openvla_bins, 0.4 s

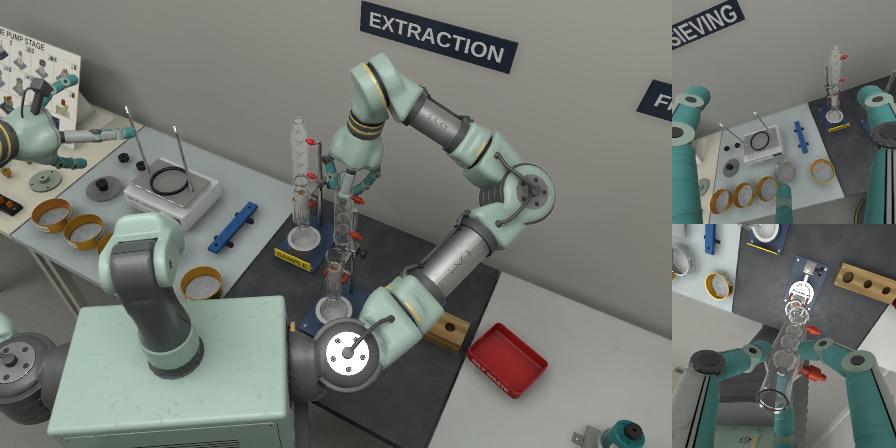R 16 -62 993, -20 63 75, 74 60 -31, 30, tips 0 -22 146, 20 12 146, -20 12 146. L -413 -165 904, 45 -29 85, 89 21 -40, 142, tips 0 82 147, 71 -41 147, -71 -41 147. Base. Camera 1177, 1 -65 -76

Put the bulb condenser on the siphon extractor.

121 130 129 128 121 119 28 128 128 128 128 128 128 128 128 128 128 128 128 128 128 128 255 128 128 128 128 128 128 128 128 128 128 128 128
